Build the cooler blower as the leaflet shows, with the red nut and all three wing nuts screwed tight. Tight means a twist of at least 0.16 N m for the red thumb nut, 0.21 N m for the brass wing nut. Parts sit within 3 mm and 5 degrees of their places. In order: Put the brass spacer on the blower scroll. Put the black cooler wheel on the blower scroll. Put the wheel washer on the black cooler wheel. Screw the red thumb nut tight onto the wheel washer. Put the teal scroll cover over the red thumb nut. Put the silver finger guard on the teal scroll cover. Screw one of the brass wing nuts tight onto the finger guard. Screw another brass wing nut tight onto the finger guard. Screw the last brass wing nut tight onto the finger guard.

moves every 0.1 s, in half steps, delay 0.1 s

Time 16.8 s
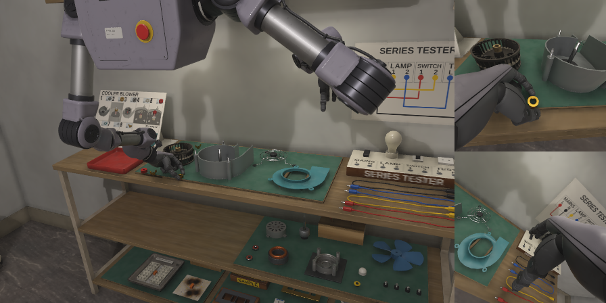C523 R571585537500600500543500590096t515488623i526605624m505606625r484606622l460602603e562548433 L437663588555581479479489403018t515478624i522434624m505456571r489459562l473461556e384583506

Li501486502r500501504l500501503
Li501486502
hold
L501496503i501486502
L501484503
L502468501
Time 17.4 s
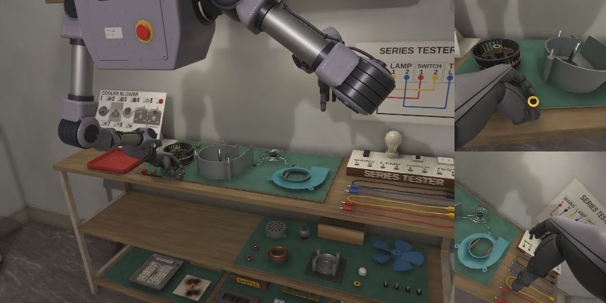C523 R571585537500600500543500590096t515488623i526605624m505606625r484606622l460602603e562548433 L437663588555581479479489403024t515477624i523421626m505457574r489460566l473462559e384583505

L500454500i499507500
L498442499i499511499
L498432499
L500436500
L500454500i500502500
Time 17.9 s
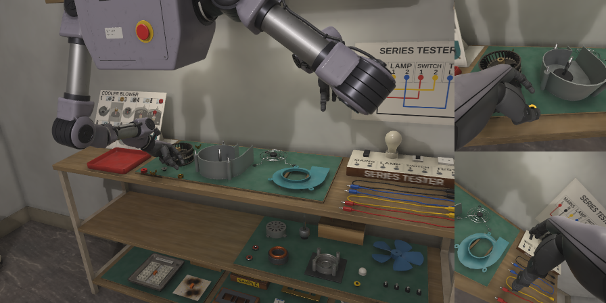C523 R571585537500600500543500590096t515488623i526605624m505606625r484606622l460602603e562548433 L437648588555581479479489403020t515477624i523429626m505457574r489460566l473462559e381581500

L502472501i500501500
hold
L500498500
hold
hold
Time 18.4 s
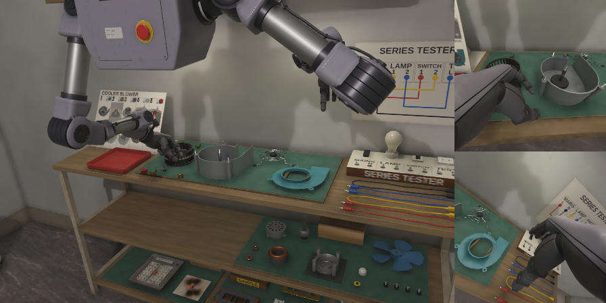C523 R571585537500600500543500590096t515488623i526605624m505606625r484606622l460602603e562548433 L437644588555581479479489403019t515477624i523430626m505457574r489460566l473462559e380581500

Lt500501500i500498500m500500501
Lt500508502i501490502m500499512
Lt500521502i502479502m500489532
Lt500528500i503471499m500461546
Lt500525497m500441536
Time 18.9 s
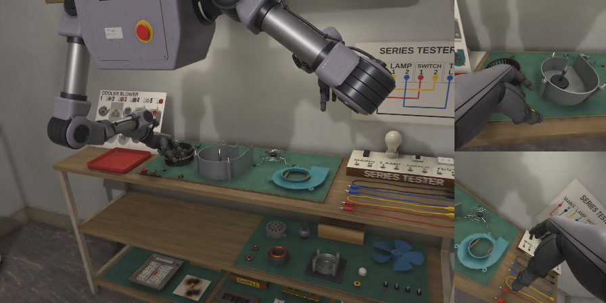C523 R571585537500600500543500590096t515488623i526605624m505606625r484606622l460602603e562548433 L437644588555581479479489403057t515497626i525407628m505444610r489460566l473462559e380581500

Li501487497m500457516
Lt500507498m500475501
Lm500490499
hold
hold
